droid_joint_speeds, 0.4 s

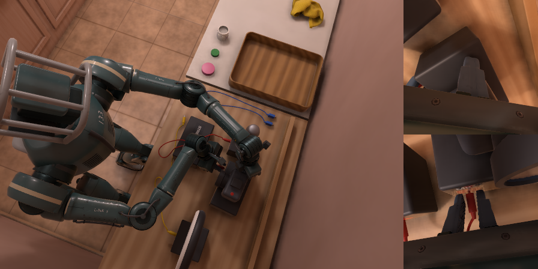R joints 79 -8 -88 72 -136 86 86, 544 115 52, 58 -4 -82, -8 -100 -1, 19. L joints 77 16 -60 55 -112 89 76, 642 114 89, 18 -19 -96, 66 -70 26, 0. Torso joints 308. Base. Camera 495 -166 1171, -6 32 -94, 94 34 5

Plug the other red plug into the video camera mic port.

[-0.01, 0.01, -0.01, 0.08, -0.01, 0.04, 0.05, 0.76, 0.00, 0.00, 0.00, 0.00, 0.00, 0.00, 0.00, 1.00, 0.000, 0.000, 0.000, 0.000]
